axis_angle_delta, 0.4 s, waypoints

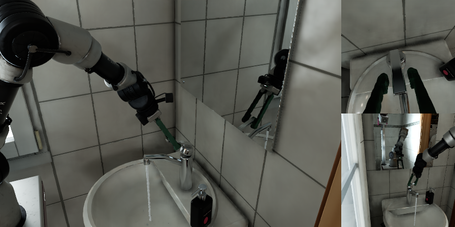R 603 40 1073, 50 -1 -87, 0 -100 0, 37. Camera 265 -700 1596, 36 81 -45, 91 -41 -1

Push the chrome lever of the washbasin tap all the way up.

position: -0.8 0.0 3.1; rotation: -0.26 -0.96 0.11 0.4; gripper: 9.6
